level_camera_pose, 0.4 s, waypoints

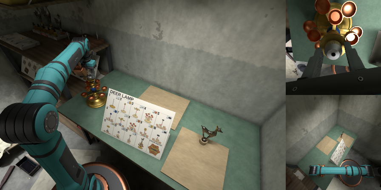R -357 561 800, 0 100 0, 98 0 -19, 42. Camera 805, 2 67 74, 100 -2 0
R411640450500600500598500481042

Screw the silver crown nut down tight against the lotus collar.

R411640450500600500597500475020
